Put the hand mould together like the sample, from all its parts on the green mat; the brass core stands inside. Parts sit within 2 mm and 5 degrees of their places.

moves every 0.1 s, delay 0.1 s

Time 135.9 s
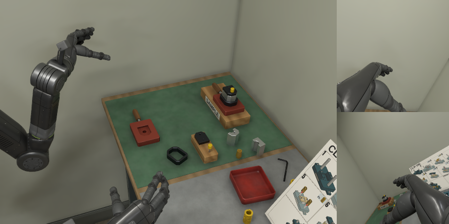C539 R484667389501513599593464504096t515488623i521606624m504606625r487607622l472604602e405715311 L450641504577527558549532419096t515512623i521394624m504394625r487393622l472396602e397710457

hold
B503498500
B512493500
R502500500 L502500500 B524486500
B536479499
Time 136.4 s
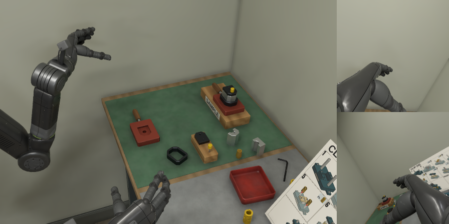C539 R488666389501514599593463504096t515488623i521606624m504606625r487607622l472604602e410715310 L453640503577527558550532419096t515512623i521394624m504394625r487393622l472396602e403710456

B545473499
B552469499
B555467500
B555467499
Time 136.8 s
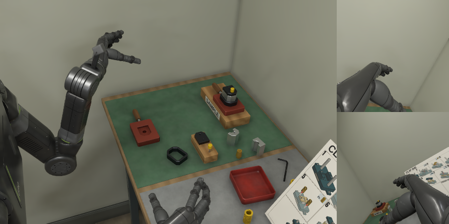C539 R514667383501514599593464504096t515488623i521606624m504606625r487607622l472604602e434715305 L480641498577528558549533419096t515512623i521394624m504394625r487393622l472396602e426710451

B551470499
B545474499
B536479500
B526484500
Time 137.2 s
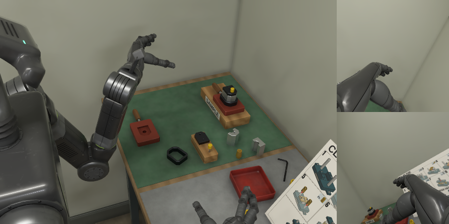C539 R536667378501513599593464504096t515488623i521606624m504606625r487607622l472604602e455715301 L502641493577528558549533419096t515512623i521394624m504394625r487393622l472396602e448710446

B514492500
hold
hold
hold
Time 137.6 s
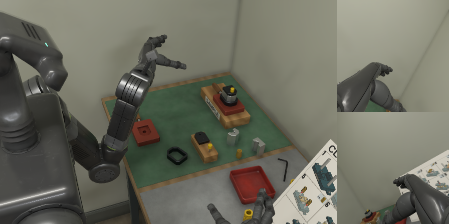C539 R540667377501513599593464504096t515488623i521606624m504606625r487607622l472604602e459715300 L506641492577527558549533419096t515512623i521394624m504394625r487393622l472396602e452710446

hold
hold
hold
hold
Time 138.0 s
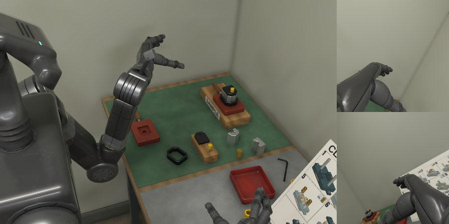C539 R539667378501513599593464504096t515488623i521606624m504606625r487607622l472604602e459715300 L505641492577527558549532419096t515512623i521394624m504394625r487393622l472396602e452710446

hold
hold
Lm500502500
Li498500500m500519499r500511501l500502501
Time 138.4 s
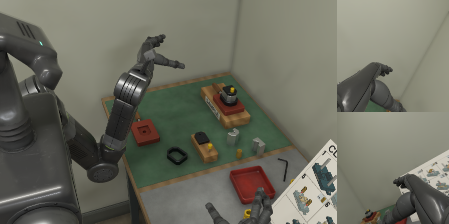C539 R539667378501513599593464504096t515488623i521606624m504606625r487607622l472604602e459715300 L505641492577527558549532419096t515512623i521394624m504394625r487393622l472396602e452710446

Li496500500m500544485r500542494l502524507
Li495500500m502555462r502563467l506554496
Lm502540457r503550448l507561468
Li498500500m502517470l505538455
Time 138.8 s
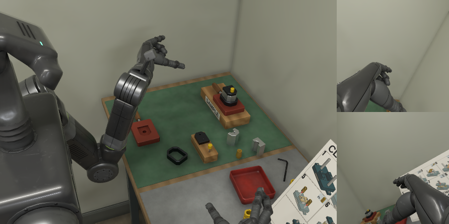C539 R539667378501513599593464504096t515488623i521606624m504606625r487607622l472604602e459715300 L505641492577527558549532419076t515512623i517395624m505448599r488450602l476439605e452710446

Ll501511465
Lm500501494l500500486
Li500501500m500500495r500499495l500498494
L504505499499500501500t500494501i500506501e499500503
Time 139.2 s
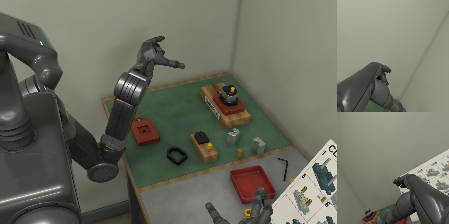C539 R539667378501513599593464504096t515488623i521606624m504606625r487607622l472604602e459715300 L505641492577527558549532419071t515512623i515395624m506457576r490460569l478462562e452710446

L511513496496501503500t500489501i500511501e497500508
L519523493493502505500t500488501i500514501e495498514
L525531491491502506500t500487500i500514500e497498509
L530538489489503508500t500488500i500513500e501501496
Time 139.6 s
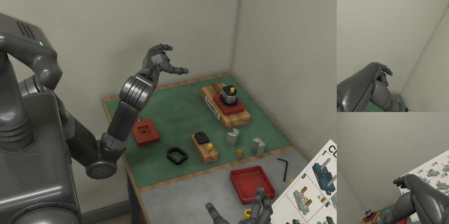C539 R539667378501513599593464504096t515488623i521606624m504606625r487607622l472604602e459715300 L512650489576536554546529416050t515498624i516411625m506457574r490460566l478461560e451710449

L534543487487504510500t500487500i500513500e505502485
L535544486487505511500t500487500i500511500e507501481
L535544486488505511500t500490500i500505500e508500482
L535544486488505511500t500501500e509499484
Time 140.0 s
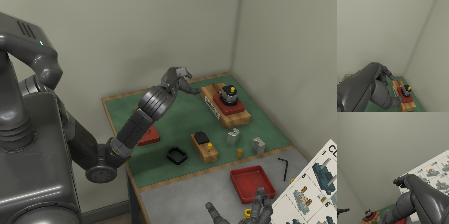C539 R539667377501513599593464504096t515488623i521606624m504606625r487607622l472604602e459715300 L526669483572556541537520409027t515483624i516425625m506457574r490460566l478461560e453710443

L535544487488505511500t501491499i501512498m500500498r500500498l500500498e511498486
L535544487488506512500t500499500i500502500m501500500r500501500l501500500e512496491
L535544487489506512500t500494499i500505499m501500500r500501500e512494503
L535544487490506513500t499501500i499495501m500500501r500500501l500500501e513492504
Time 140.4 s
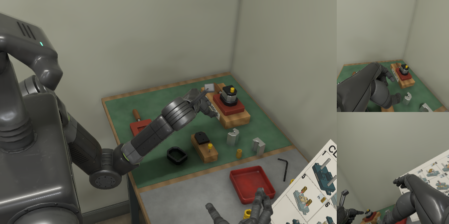C539 R539667377501513599593464504096t515488623i521606624m504606625r487607622l472604602e459715300 L538685477565571528529511405021t516479624i516430625m507457573r490460566l479461559e456709439

L535544488490507513500e515491502
L532544488490507512500e513491506
L525542491492506509500e509493507
L516537495495504506500e504498502
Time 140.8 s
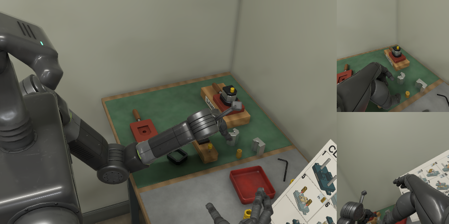C539 R539667377501513599593464504096t515488623i521606624m504606625r487607622l472604602e459715300 L552705471553584512519503402023t515480624i515427625m506457574r490460566l478461560e462706441

L509530497497502503500e499501502
L503518499499501501500e497501505
L500507501
hold
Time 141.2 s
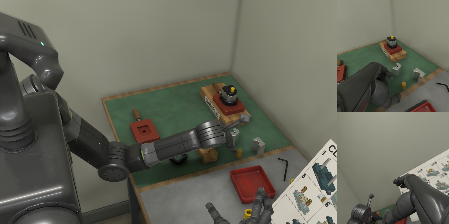C539 R539667378501513599593464504096t515488623i521606624m504606625r487607622l472604602e459715300 L555716470549587508516500401023t515480624i515426625m506457574r490460566l478461560e462705442

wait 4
L499499501
hold
hold
L500500501
L504504504e502497508
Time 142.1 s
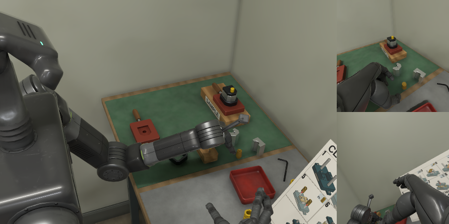C539 R539667377501513599593464504096t515488623i521606624m504606625r487607622l472604602e459715300 L555716470549587508516500401023t515480624i515426625m506457574r490460566l478461560e462705442

L508510507e503495515
L511514510e504493519
L512515510e505492518
L512516509e506491516
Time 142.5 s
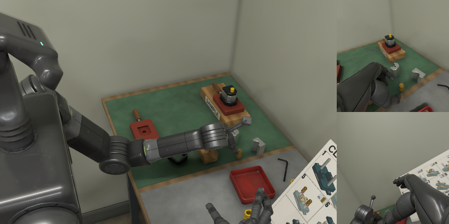C539 R539667378501513599593464504096t515488623i521606624m504606625r487607622l472604602e459715300 L558720473549587508516500401023t515480624i515426625m506457574r490460566l478461560e463704447

L512516508500500500500e506491513
L509514505e505494507
L506510503
L503505500
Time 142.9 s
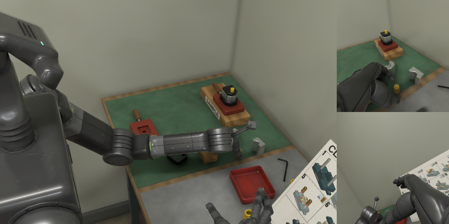C539 R540667378501514599593464504096t515488623i521606624m504606625r487607622l472604602e459715300 L563727475549587508516500401023t515480624i515426625m506457574r490460566l478461560e466700452

L501501500
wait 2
Lt500495500i500505500
hold
Li500505500
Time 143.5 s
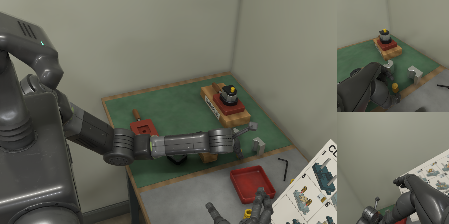C539 R539667378501513599593464504096t515488623i521606624m504606625r487607622l472604602e459715300 L564728475549587508516500401020t515478624i515429625m506457574r490460566l478461560e466700452

Lt500496500i500505500
Li500505500
Lt500497500i500505500
Lt500497500i500505500
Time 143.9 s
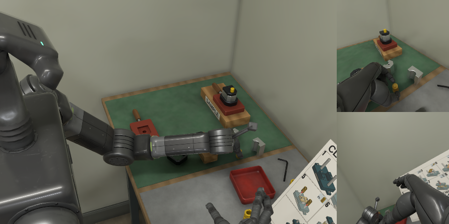C539 R539667378501513599593464504096t515488623i521606624m504606625r487607622l472604602e459715300 L564728475549587508516500401012t515473624i515435626m506457574r490460566l478461560e466700452

Lt500497500i500505500
Lt500496500i501506500
Lt500496500i501506500
Lt500501500i500502499
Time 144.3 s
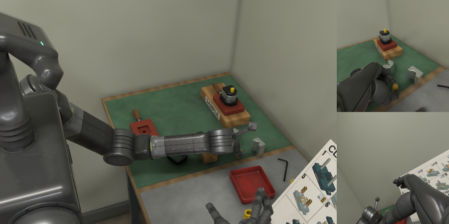C539 R539667378501513599593464504096t515488623i521606624m504606625r487607622l472604602e459715300 L564728475549587508516500401007t515470624i516440626m506457574r490460566l478461560e466700452

Lt500496499i500505498r500500499l500500499
Lt500491498i501509497m500500497r500500497l500500497
Lt501487496i502511496l501500497
Lm500500497r500500497
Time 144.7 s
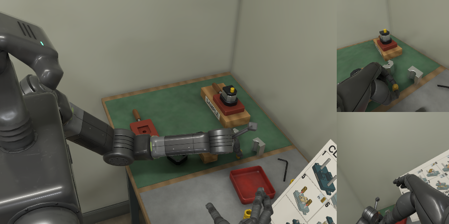C539 R539667378501513599593464504096t515488623i521606624m504606625r487607622l472604602e459715300 L564728475549587508516500401006t515470624i516442625m506456573r490460565l478461559e466700452

Li502512496m500500497r500500497l501499498
Lm500500497r500500497l501500498
Lm500500497r500500497l500500498
Lm500500497r500500497l500500498
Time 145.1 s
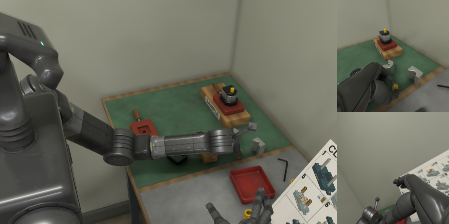C539 R539667378501513599593464504096t515488623i521606624m504606625r487607622l472604602e459715300 L564728475549587508516500401005t515469624i516442625m506456569r490460561l479460555e466700452

L499493500
L499482500m500500497r500499498l500499498
L494468502500499500500
L485457505500498500500t502488497i502511496m500500497r499499498l500499498
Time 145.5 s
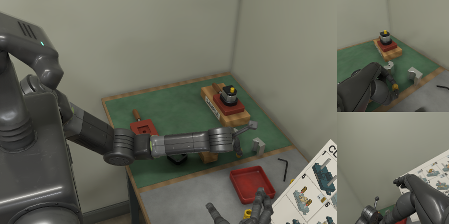C539 R540667378501513599593464504096t515488623i521606624m504606625r487607622l472604602e459715300 L563723475549587508516500401005t515469624i516442625m507456566r491460558l479459553e467699453

L472458510500497500500
L457468514500495500500e479506518
L446482518500494501500m500499499r500498499l500499499
L442492519500493501500
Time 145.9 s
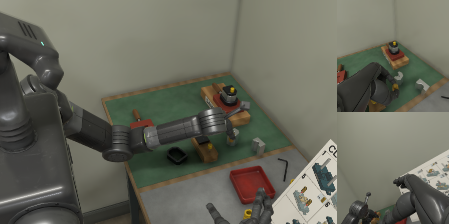C539 R540667377501513599593464504096t515488623i521606624m504606625r487607622l472604602e459715300 L550708480549587511521500402005t515469624i516442625m507456563r490459557l478459551e459702459

L440498520500493500500
L440500519500492500500e456512514
L439500520500492500500e454509514
L441500519500493501500e454506512
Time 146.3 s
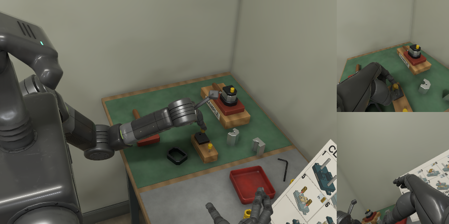C539 R539667378501513599593464504096t515488623i521606624m504606625r487607622l472604602e459715300 L526707489548587516531500405005t515469624i516442625m507455563r490457556l478458551e441707465

L441500519500493501500e452505509
L441500519500493501500e451502507
L441501519499492500500e449501505
L441502519500492500500e447498502
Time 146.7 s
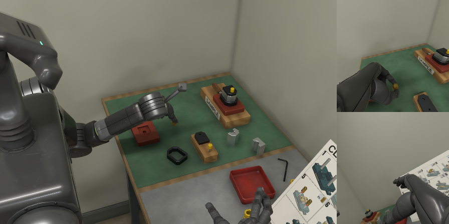C539 R539667378501514599593464504096t515488623i521606624m504606625r487607622l472604602e459715300 L505707496546587519539500408005t515469624i516442625m507455563r490457556l478458551e426708468

L448511517500493501500
L460525514500495501500
L475533508500497501500
L488532503
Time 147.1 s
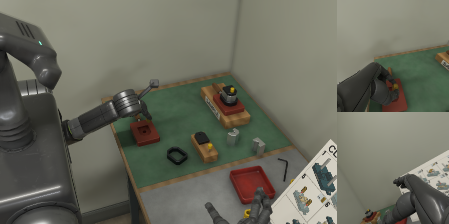C539 R539667378501514599593464504096t515488623i521606624m504606625r487607622l472604602e459715300 L482714504544587523548499412005t515469624i516442625m507455563r490457556l478458551e401708465

L497522501e488500493
L501510500
hold
hold
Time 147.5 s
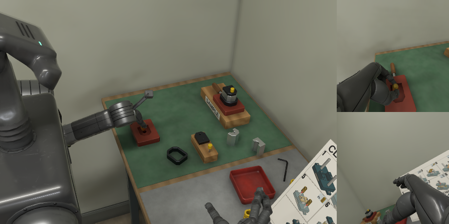C539 R539667378501514599593464504096t515488623i521606624m504606625r487607622l472604602e459715300 L480722505543587524548500412005t515469624i516442625m507455563r490457556l478458551e398708463

hold
hold
hold
L503499499
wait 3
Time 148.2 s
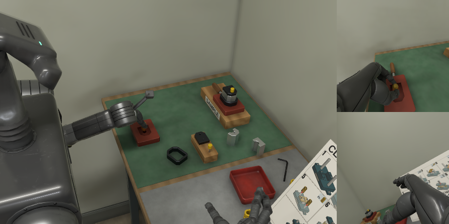C539 R539667378501514599593464504096t515488623i521606624m504606625r487607622l472604602e459715300 L480722505543587524548500412005t515469624i516442625m507455563r490457556l478458551e399708463

L501501500500499499500
L502502500
L502503500500500499500t503488497
L502503500
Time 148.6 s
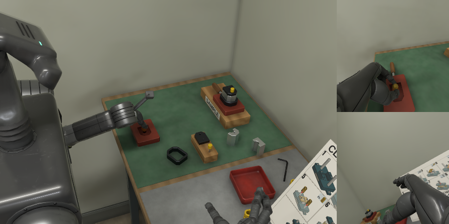C539 R539667378501514599593464504096t515488623i521606624m504606625r487607622l472604602e459715300 L481723505544586524549499413005t516469624i516442625m507455563r490457556l478458551e399708462

L501504500
L500504500
L500504500
L501504500
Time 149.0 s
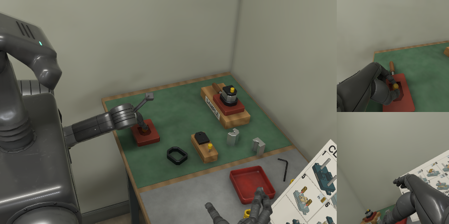C539 R539667378501514599593464504096t515488623i521606624m504606625r487607622l472604602e459715300 L481725505544586524549499413005t517469624i516442625m507455563r490457556l478458551e398708461

L501503500
hold
hold
hold
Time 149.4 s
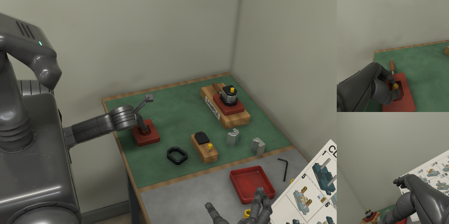C539 R539667378501514599593464504096t515488623i521606624m504606625r487607622l472604602e459715300 L481726505544586524549499413005t517469624i516442625m507455563r490457556l478458551e398708461

L501500500
L501502500
L501503499
L501502499
hold
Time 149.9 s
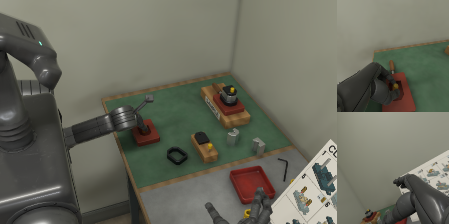C539 R539667378501514599593464504096t515488623i521606624m504606625r487607622l472604602e459715300 L481726505544586524549499413005t517469624i516442625m507455563r490457556l478458551e397708461

hold
hold
Lt500494498i500506498
Lt500501500i500501500
Li500499500
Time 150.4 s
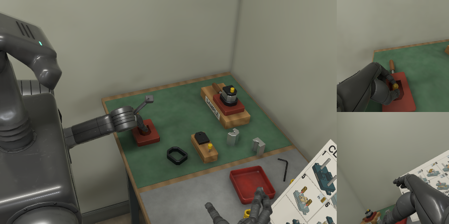C539 R539667378501514599593464504096t515488623i521606624m504606625r487607622l472604602e459715300 L481727505544586524549499413005t516469624i516441626m507455563r490457556l478458551e397708461

Lt500501500i500498500
Lt500502500i500498500
Lt500503500i500498500
Lt500508500i500491500m500501504r500500503l500502503
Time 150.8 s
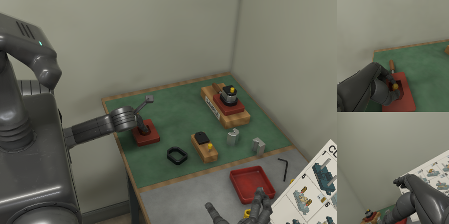C539 R539667378501514599593464504096t515488623i521606624m504606625r487607622l472604602e459715300 L481727505544586524549499413009t516471624i516439626m507455563r490457556l478458551e397708461

Lt499513500i499486500r500501504l500501503
Lt499516500i499482500m500501508r500502507l501502506
Lt499517500i499482500m500501507l500501504
Lt500514500i500485499m500500506r500500503l500500503
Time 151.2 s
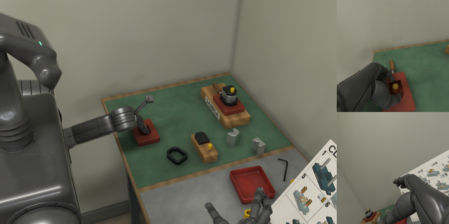C539 R539667378501514599593464504096t515488623i521606624m504606625r487607622l472604602e459715300 L481727505544586524549499413028t515483624i515425626m507456568r490459560l478460554e397708461

Lt500508500r500500502l500500502
Lr500500502
Li500499500m500500501
Lr500500502l501500501
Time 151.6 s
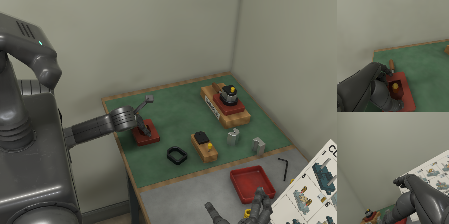C539 R539667378501514599593464504096t515488623i521606624m504606625r487607622l472604602e459715300 L481727505544586524549499413049t515497624i515410625m507456573r490459565l478460558e397708461

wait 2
L501499500l500501501
L501493500
L501484500
L507474499500502502500e513497514
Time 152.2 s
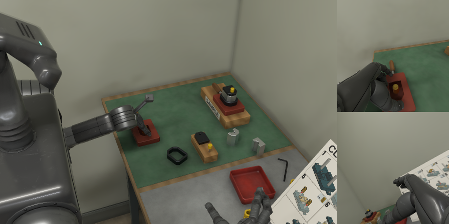C539 R539667378501514599593464504096t515488623i521606624m504606625r487607622l472604602e459715300 L481724505545586524549499413049t515497624i515410625m507457574r490459566l479461560e398708461

L517466498498506505500e526495524
L531469498496512509500e541493530
L545482496494518514500e551492529
L555493494494522517500e557489526
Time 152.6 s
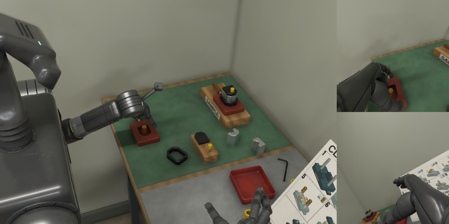C539 R539667378501514599593464504096t515488623i521606624m504606625r487607622l472604602e459715300 L492713503537592513535500406049t515497624i515410625m507457574r490459566l479461560e413706472

L559497493495523518500e558486522
L558498493497523518500
L558499492498524518500
L558499491499524518500
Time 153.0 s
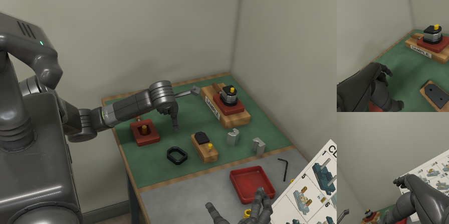C539 R539667378501514599593464504096t515488623i521606624m504606625r487607622l472604602e459715300 L514713499513599500502500400049t515497624i515410625m507457574r490459566l479461560e438699478

L559499490501524518500
L558500490503523518500
L558500489504523517500
L558500488506524517500
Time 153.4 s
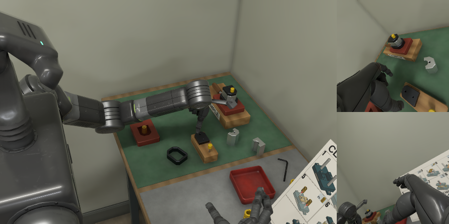C539 R539667378501514599593464504096t515488623i521606624m504606625r487607622l472604602e459715300 L537713495486599504470500405049t515497624i515410625m507457574r490459566l479461560e461689476

L558501488507524516500
L555501488509523515500
L551501488509521513500
L541503490508517510500
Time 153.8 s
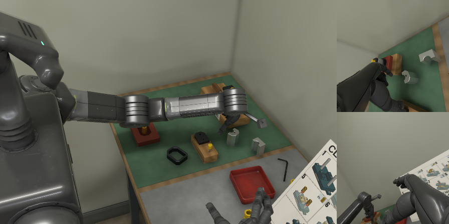C539 R540667378501514599593464504096t515488623i521606624m504606625r487607622l472604602e459715300 L559713491468592522441499419048t515497624i515410625m507457574r490459566l479461560e481676466

L527508493506512506500
L515509496504508502500
L506506498
hold
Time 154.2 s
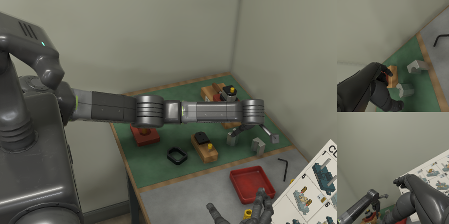C539 R540667377501513599593464504096t515488623i521606624m504606625r487607622l472604602e459715300 L567715490465588532432500427048t515497624i515410625m507457574r490459566l479461560e487671460

hold
L499500499500500500500
hold
hold
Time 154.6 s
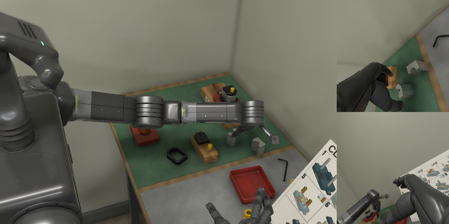C539 R540667378501514599593464504096t515488623i521606624m504606625r487607622l472604602e459715300 L567715490466588532432500427048t515497624i515410625m507457574r490459566l479461560e488672460

L497504502t500495500i500506500
L495509503
L493513505i500506500
L493513505t500496500i500503500
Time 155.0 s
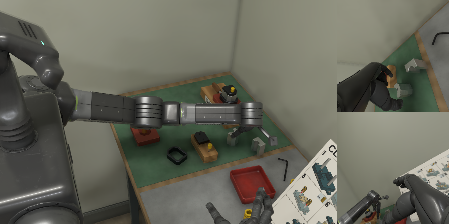C539 R540667378501513599593464504096t515488623i521606624m504606625r487607622l472604602e459715300 L566718490466588532432500427042t515493624i515415625m507457574r490459566l479461560e487673460

L493513506t500499500
L493513505t500495500i500506500m500500499r500500499l500500499
L494511504t500499500i500501500m499500500r500501500l501500500
L496508503t500498500i500502500
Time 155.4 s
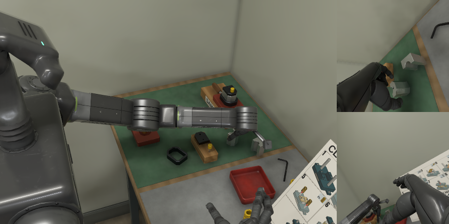C539 R540667378501514599593464504096t515488623i521606624m504606625r487607622l472604602e459715300 L563724493466588532432500427035t515489624i515420625m506457574r490460566l479461559e484676461

Li500497500m500500501
Li500498500
L498499500
hold
